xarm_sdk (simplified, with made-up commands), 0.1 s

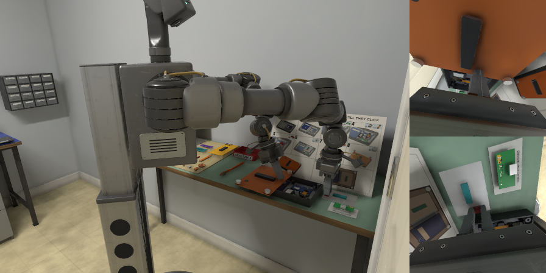R 612 -56 824, 0 0 -100, -71 -71 0, 15. L 475 48 844, 30 -32 -90, 73 68 0, 0. Base. Camera 83 -805 1299, 11 95 -30, 99 -13 -4
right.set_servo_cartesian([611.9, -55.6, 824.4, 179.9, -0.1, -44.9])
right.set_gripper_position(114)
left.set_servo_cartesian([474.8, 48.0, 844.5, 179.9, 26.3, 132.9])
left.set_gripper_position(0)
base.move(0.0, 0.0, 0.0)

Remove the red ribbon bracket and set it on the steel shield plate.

right.set_servo_cartesian([612.1, -55.7, 817.9, 179.9, -0.1, -44.8])
right.set_gripper_position(0)
left.set_servo_cartesian([474.3, 48.4, 839.3, 180.0, 25.9, 132.9])
left.set_gripper_position(1)
